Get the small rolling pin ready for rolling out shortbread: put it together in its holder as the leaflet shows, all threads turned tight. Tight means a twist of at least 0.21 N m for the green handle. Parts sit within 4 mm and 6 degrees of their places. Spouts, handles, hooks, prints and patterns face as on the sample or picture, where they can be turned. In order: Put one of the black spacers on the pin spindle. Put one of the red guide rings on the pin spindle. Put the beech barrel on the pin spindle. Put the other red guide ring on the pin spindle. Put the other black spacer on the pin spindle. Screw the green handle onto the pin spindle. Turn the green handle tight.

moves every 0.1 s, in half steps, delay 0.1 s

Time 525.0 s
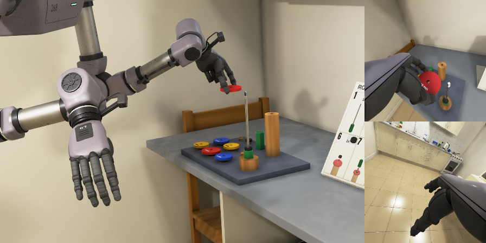C514 R459598526523597493507491401096t515488623i526605624m505606625r484606622l460602603e370572578 L528585705537592487474497404041t514491625i524417626m505455562r488458556l472460551e431578687

hold
hold
L500500500
hold
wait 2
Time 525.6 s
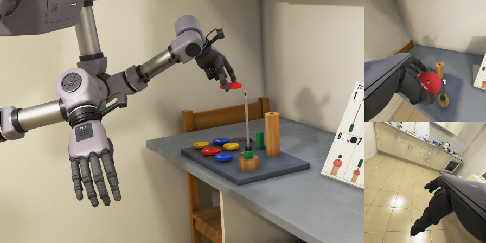C514 R459598526523597493507491401096t515488623i526605624m505606625r484606622l460602603e370572578 L528584703537592487473497404041t514491625i524417626m505455562r488458556l472460551e432578685

L523500491
L543502481498500500500
L552502477
L543504481498500500500
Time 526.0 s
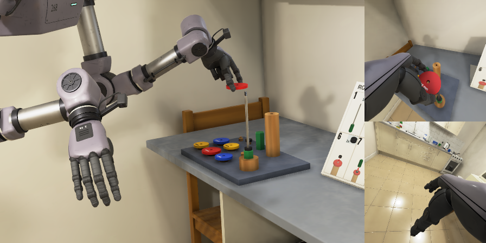C514 R459598526523597493507491401096t515488623i526605624m505606625r484606622l460602603e370572578 L537585700537592486473496404041t514491625i524417626m505455562r488458556l472460551e438577683

L526508488
L511514496
L502516500
L498512502498500500500
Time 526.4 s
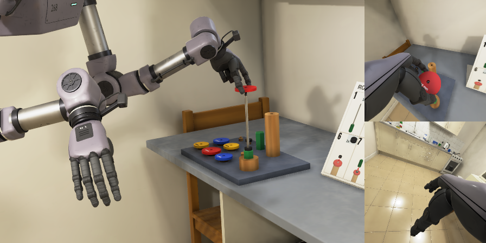C514 R459598526523597493507491401096t515488623i526605624m505606625r484606622l460602603e370572578 L539587699537592485473495404041t514491625i524417626m505455562r488458556l472460551e441577682

L500508502496500501500
L500504502496500501500
L500502502496500501500
L500502502496500501500
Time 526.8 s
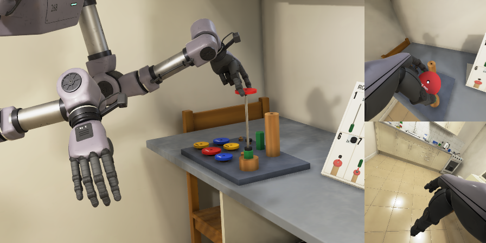C514 R459598526523597493507491401096t515488623i526605624m505606625r484606622l460602603e370572578 L539588699536592483473492404041t514491625i524417626m505455562r488458556l472460551e441577684

L500504502495500503500
hold
L500502502496500501500
L500504502496502501500
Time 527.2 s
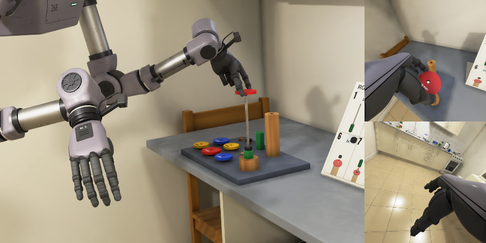C514 R459598526523597493507491401096t515488623i526605624m505606625r484606622l460602603e370572578 L539589699535592480473489404041t514491625i524417626m505455562r488458556l472460551e441577685

L500506502496500503500
L500508500t503489499r500499500
L500512500500500500500
L500514500
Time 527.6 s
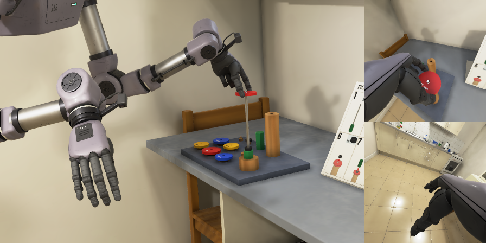C514 R459598526523597493507491401096t515488623i526605624m505606625r484606622l460602603e370572578 L539591699534592479473487404040t515491624i524416626m505455562r488457556l472460551e441577687

L500516498505500497500
L499518496509500496500
L497526495509500496500t501490500
L499536496507500496500
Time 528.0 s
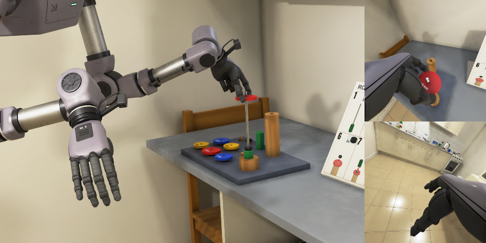C514 R459598526523597493507491401096t515488623i526605624m505606625r484606622l460602603e370572578 L539596699536592484473494404041t516491624i524416626m505455562r488457556l472460551e438577684

L500560498
L500582500
L498594500
L498598500
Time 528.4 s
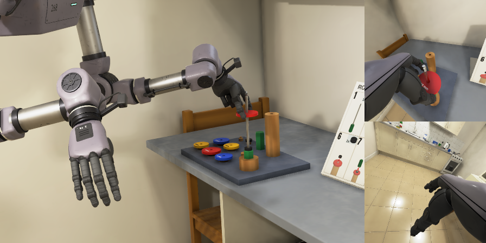C514 R459598526523597493507491401096t515488623i526605624m505606625r484606622l460602603e370572578 L539613699536592485473495404041t515491624i524417626m505455562r488457556l472460551e433578685

L500592500
L500584502
L500560500
L498540500t500492500i499508500
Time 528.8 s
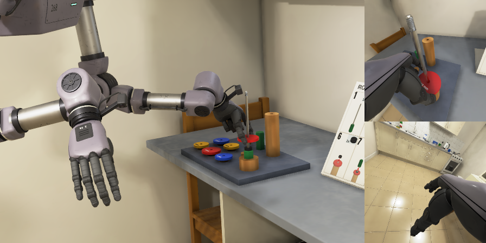C514 R459598526523597493507491401096t515488623i526605624m505606625r484606622l460602603e370572578 L539628699537592485473495404041t515491624i524417626m505455562r488457556l472460551e433578686

L500520500t500497500i500503500
L500510500t500501500i500499500
hold
Lt501501500i500499500
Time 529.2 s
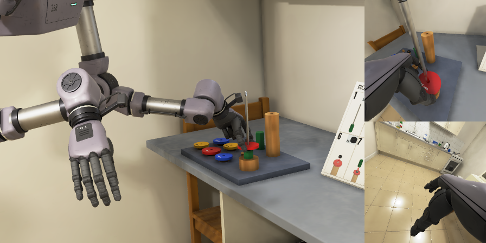C514 R459598526523597493507491401096t515488623i526605624m505606625r484606622l460602603e370572578 L539631699537592485473495404043t515493624i524415626m505455562r488457556l472460551e433578686

Lt501501500i500499500
Lt500503500i500497500
Lt500505500i501495500m500501503r500501503l500501502
Lt500501500i500499500m500502507r500503506l500501504
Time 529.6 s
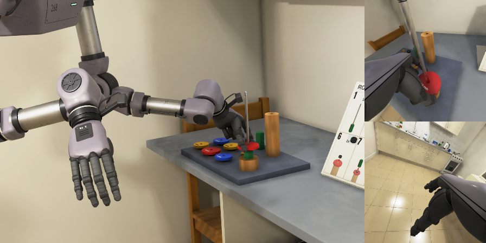C514 R459598526523597493507491401096t515488623i526605624m505606625r484606622l460602603e370572578 L539631699537592485473495404048t515496624i524411626m505455564r488457557l472460552e433578686

L493490504t500503500i500497500m500502507r500503507l500501504
L481478508t500503500i500497500m500501507r500502506l500501505
L470466512m500500505r500500504l500501504
L464456516r500500503l500501504
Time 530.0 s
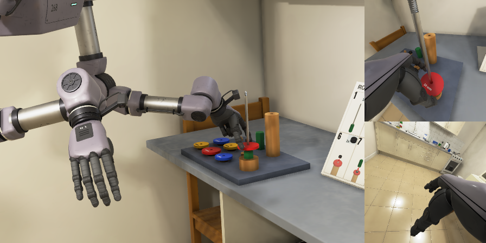C514 R459598526523597493507491401096t515488623i526605624m505606625r484606622l460602603e370572578 L535627700537592485473495404051t515499625i525408626m505457572r489460564l473462557e429578687

L466458515t500501500m500499502
L473470510
L485482505m500500501
hold
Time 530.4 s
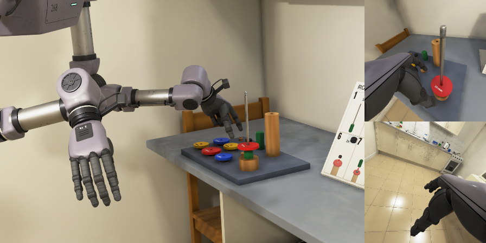C514 R459598526523597493507491401096t515488623i526605624m505606625r484606622l460602603e370572578 L529620703537592485473495404052t515499625i525408626m505456574r489460566l473462559e423578689

hold
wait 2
Lt500502500i500497500m500500506
Lt500506500i501493500m500493526
Lt500510499i501489499m500467545
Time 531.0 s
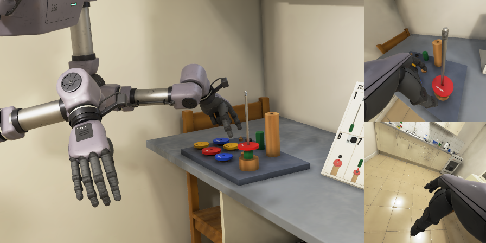C514 R459598526523597493507491401096t515488623i526605624m505606625r484606622l460602603e370572578 L530620703537592485473495404060t515504625i525402626m505454592r489460566l473462559e423578689

Lt500510499i501493500m500444542
Li501494499m500450523
Lt500503499m500468504
Lm500486499
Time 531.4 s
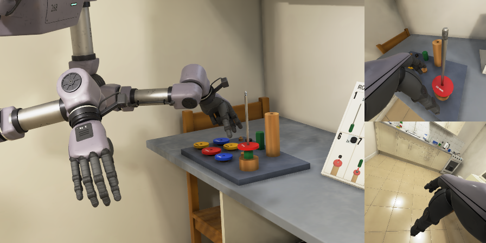C514 R459598526523597493507491401096t515488623i526605624m505606625r484606622l460602603e370572578 L530620703537592485473495404096t515512623i526395625m505398625r489460566l473462559e423578689

hold
L501496504500502500500t500497501i500504501m500504500
L508484517502506500500t500493501i499508501m500510500
L515470534502510500500t500490501i499510500m500512500
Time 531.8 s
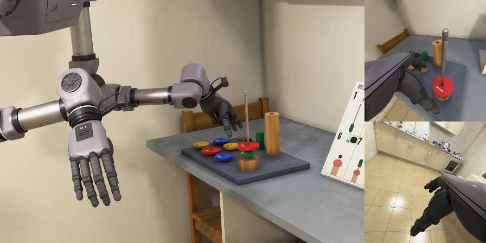C514 R459598526523597493507491401096t515488623i526605624m505606625r484606622l460602603e370572578 L530618704537592484471495404095t515509624i525399626m505400625r489460566l473462560e423578691

L527456551504514499500t500489500i499510500m500511500
L538450562504520501500t500490500i499510500m500511500
L550452565504524501500t500489500i499510500m500511500
L565460564504526501500t500493500i499510500m500505500
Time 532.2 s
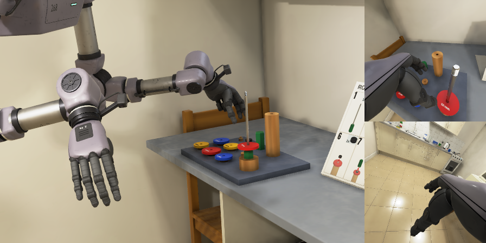C514 R459598526523597493507491401096t515488623i526605624m505606625r484606622l460602603e370572578 L538609716534592482458498409067t515495624i524413625m505414625r489460566l473462560e430577707

L575472556506528501500t500494500i500505500m500505500
L582482548506528499500t500495500i500503500
L582492540506526499500t500498500m500501500
L574500531504524499500t500494500i500504500m500503500r500500498l500500499
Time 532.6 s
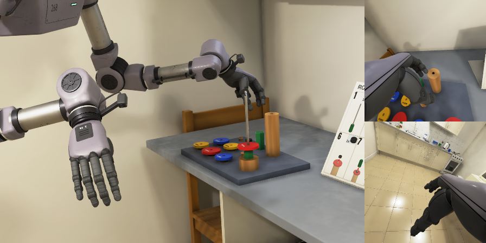C514 R459598526523597493507491401096t515488623i526605624m505606625r484606622l460602603e370572578 L556605727529593479439501421055t515489624i524419625m505418625r489460566l473462559e443572720

L559502520504518499500t500499500i500501500m500501500r500500501l500501500
L537504513502510500500i500499500m500500501r500500501
L517504505502504500500t500501500i500499500m500499500r500500501l500500501
hold
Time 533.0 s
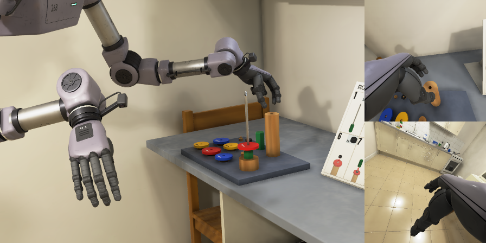C514 R459598526523597493507491401096t515488623i526605624m505606625r484606622l460602603e370572578 L563605730528593478434502425053t515487624i524419625m505419626r489460566l473463560e451569721

L500502498
hold
hold
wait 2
L500518500
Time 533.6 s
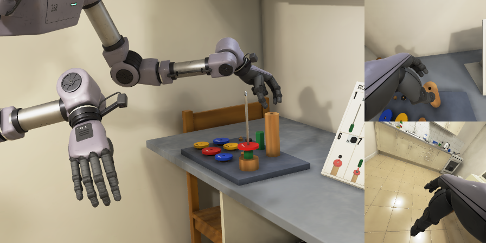C514 R459598526523597493507491401096t515488623i526605624m505606625r484606622l460602603e370572578 L563605730528594478434503425053t515487624i524419625m505419625r489460566l473462560e451569721

L500534500
L500546498
L500546500
L500544500
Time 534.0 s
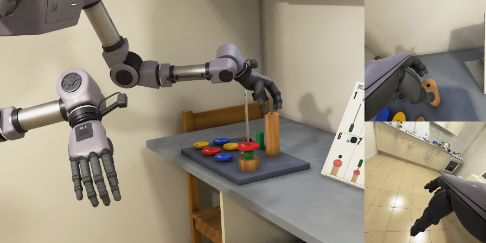C514 R459598526523597493507491401096t515488623i526605624m505606625r484606622l460602603e370572578 L563614729528594478434502425053t515487624i524419625m505419625r489460566l473462560e451570718

L500534500t500498500i500502500m500502500
L500520500t500495500i500505500m500505500
L500508502t500495500
Lt500495500i500505500m500505500
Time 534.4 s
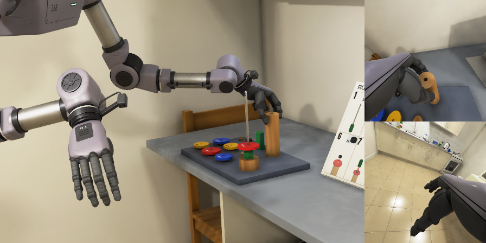C514 R459598526523597493507491401096t515488623i526605624m505606625r484606622l460602603e370572578 L563619729528594478434503425047t515485624i523422625m505422625r489460566l473462560e451571716

Lt500496500i500505500m500505500
L500500500t500501500i500505500m500505500
Lt500501500i500501500m500501500
Lt501490499i500503499m500503499r500500499l500500499
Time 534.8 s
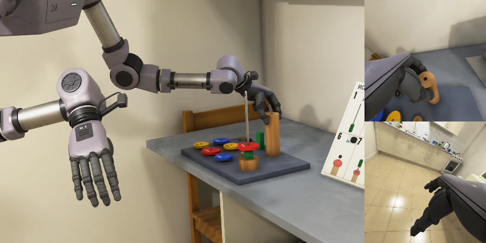C514 R459598526523597493507491401096t515488623i526605624m505606625r484606622l460602603e370572578 L563619730528594479434503425043t515485624i523427626m505427625r489460566l473462560e451571716

Lt501480496i500506498m500506498r500500497l500500497
Lt502475494i499510498m500509497
Lt502477495i499511498m500510497r500500497l500500497
L500498500t502477495i499513498m500512497r500500497l500500498
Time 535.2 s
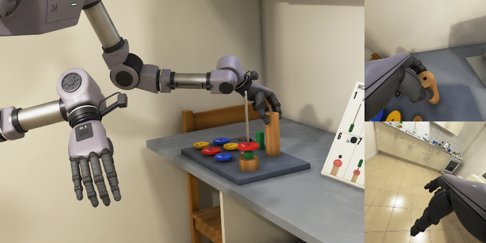C514 R459598526523597493507491401096t515488623i526605624m505606625r484606622l460602603e370572578 L563619730528594478434503425039t515480624i523426625m505426625r489460563l473462557e451571716

L500484500t502478495r500500497l500500498
L500468500r500500497l500500498
L498452500
L493440497r500499497l500499498
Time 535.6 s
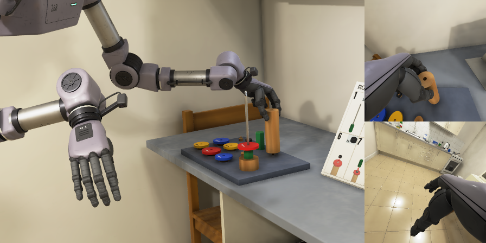C514 R459598526523597493507491401096t515488623i526605624m505606625r484606622l460602603e370572578 L562612729528594479434503425039t515481624i523427625m505427625r489460559l473462554e450570718

L480422492500496500500
L466412485500492500500
L453408481500488500500r500499498l500499498
L448408478498488500500
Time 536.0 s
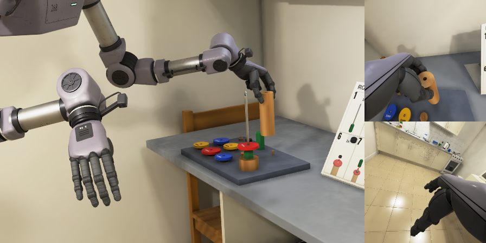C514 R459598526523597493507491401096t515488623i526605624m505606625r484606622l460602603e370572578 L555594726530593481439503421039t515481624i523427625m505427625r488458556l473461552e446570722

L446408477498488500500
L446408477500486502500
L446410475500486502500
L447410470500486500500
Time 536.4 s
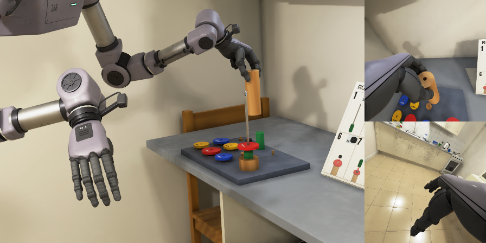C514 R459598526523597493507491401096t515488623i526605624m505606625r484606622l460602603e370572578 L545577722531593483446503416039t515481624i523427625m505427625r488458556l472461551e444570722

L449414462500486500500
L454420448500484502500
L460432435498482502500
L467446429498482502500
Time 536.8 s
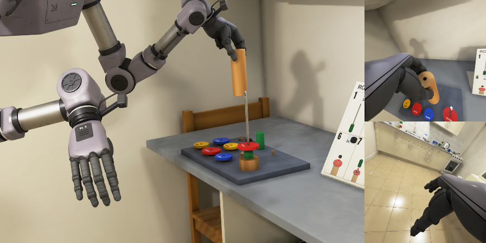C514 R459598526523597493507491401096t515488623i526605624m505606625r484606622l460602603e370572578 L535560712533593487456503410039t514481624i523427625m505427625r488458556l472461551e450574702

L477464439500486502500
L488478453500490502500
L497490474
hold
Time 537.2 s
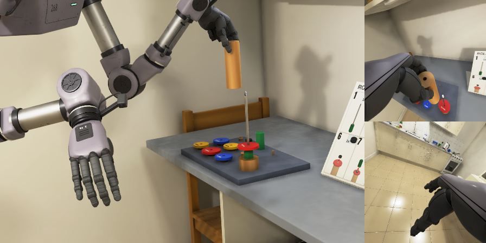C514 R459598526523597493507491401096t515488623i526605624m505606625r484606622l460602603e370572578 L531555702534594489463502407039t514481624i523427625m505427625r488458556l472461551e454573680

hold
L500500500
hold
hold
hold
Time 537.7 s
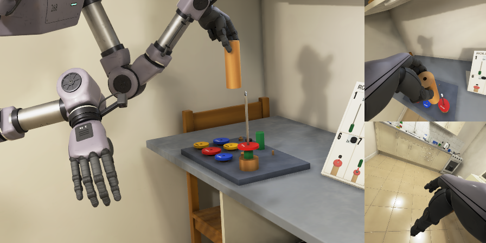C514 R459598526523597493507491401096t515488623i526605624m505606625r484606622l460602603e370572578 L532555702533594489463502407039t514481624i523427625m505427625r488458556l472461551e454573679

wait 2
L519498492t504477495m500512496r500499500l500499499
L537498484502500500500
L543498483
L534502487
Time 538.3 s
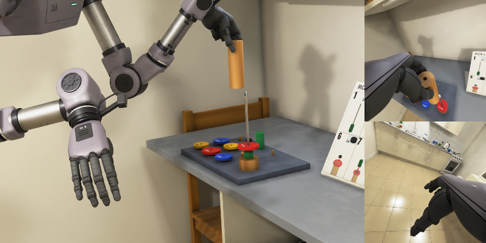C514 R459598526523597493507491401096t515488623i526605624m505606625r484606622l460602603e370572578 L538555700533594490463503407039t516481624i523427625m505427625r488457556l472460550e458571677

L519506492
L507510496
hold
Lt501477494
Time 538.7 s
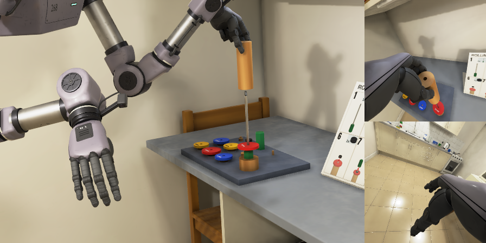C514 R459598526523597493507491401096t515488623i526605624m505606625r484606622l460602603e370572578 L540557699533594490463503407039t516481624i523427625m505427625r488457556l472460550e458571676

hold
hold
L498502500502500500500
L496504501
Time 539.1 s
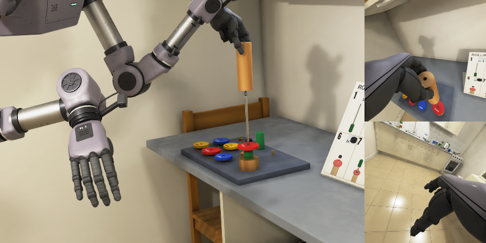C514 R459598526523597493507491401096t515488623i526605624m505606625r484606622l460602603e370572578 L540557699534594490463503407039t515481624i523427625m505427625r488457556l472460550e458571676

L498508500
L500510502
L501510504498500500500
L502506508494500501500
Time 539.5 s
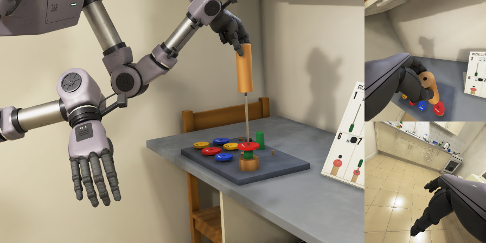C514 R459598526523597493507491401096t515488623i526605624m505606625r484606622l460602603e370572578 L540559699534594490463503407039t515481624i523427625m505427625r488457556l472460550e456572677

L504504509492500502500
L504502511493500504500
L504504509495500503500
L504504509495500503500
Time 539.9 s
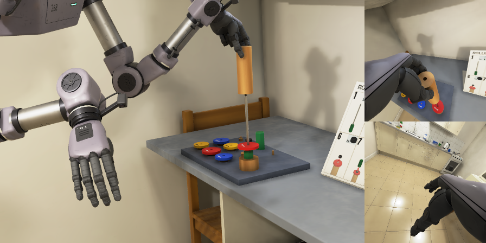C514 R459598526523597493507491401096t515488623i526605624m505606625r484606622l460602603e370572578 L540560701532594486463498407039t515481624i523427625m505427625r488457556l472460550e458572683

L501508506
L501510504
L500512498
L499510496502500498500
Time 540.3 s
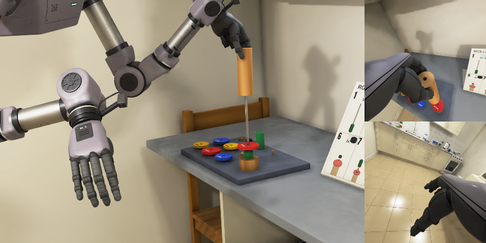C514 R459598526523597493507491401096t515488623i526605624m505606625r484606622l460602603e370572578 L541562702531594484463496407039t515481624i523427625m505427625r488457556l472460550e457572685

L498510492505500497500
L496508491507500496500
hold
hold
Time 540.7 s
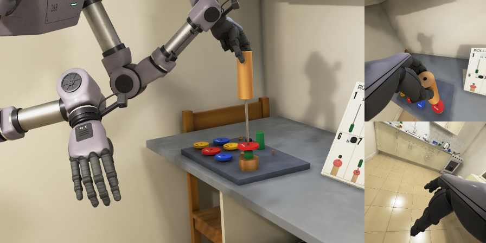C514 R459598526523597493507491401096t515488623i526605624m505606625r484606622l460602603e370572578 L540564700533594487463500407039t515481624i523427625m505427625r488457556l472460550e454573681

L500500502
hold
hold
L499508494504500499500
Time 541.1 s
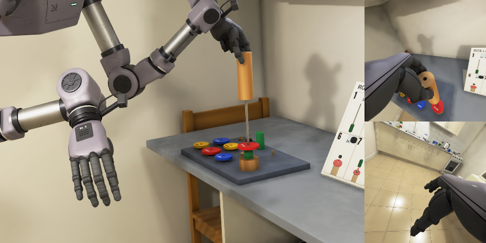C514 R459598526523597493507491401096t515488623i526605624m505606625r484606622l460602603e370572578 L540564700533594487463500407039t515481624i523427625m505427625r488457556l472460550e454573681

L498524488508500498500
L496552489
L497576496
L500592500500500498500
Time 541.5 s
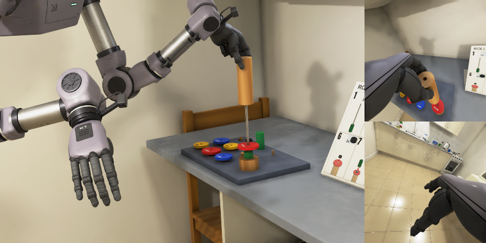C514 R459598526523597493507491401096t515488623i526605624m505606625r484606622l460602603e370572578 L540574699533594491463504407039t515481624i523427625m505427625r488457556l472460550e446575679

L500600500
L500594500
L500586500
L500562500
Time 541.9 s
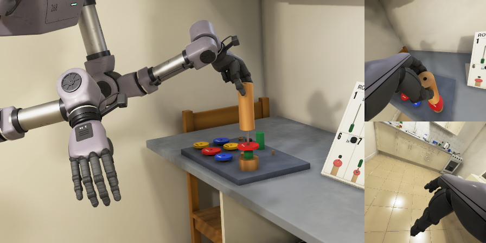C514 R459598526523597493507491401096t515488623i526605624m505606625r484606622l460602603e370572578 L540594699534594490463504407039t515481624i523427625m505427625r488457556l472460550e437577682

L498542500t502482496i499509498m500509497
L500518502t501494499i500503499m500503499
L500506500t500501500i500499500m500499500
L500502500
